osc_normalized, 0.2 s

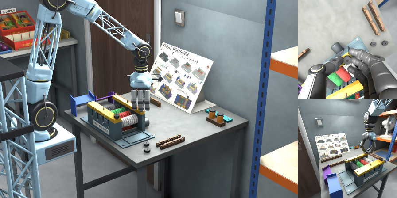R 538 -114 142, 0 0 -100, -67 -75 0, 22, tips 0 -23 176, 30 13 176, 0 22 179, -30 12 176. Base. Camera -761 -1801 1104, 57 72 -40, 78 -62 0

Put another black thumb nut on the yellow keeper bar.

[0.000, 0.000, 0.000, -0.004, -0.002, -0.505, 0.91, 0.000, 0.000, 0.000, 0.000, 0.000, 0.000, 0.000, 0.000, 0.000, 0.000, 0.000, 0.000, 0.000, 0.000, 0.000]
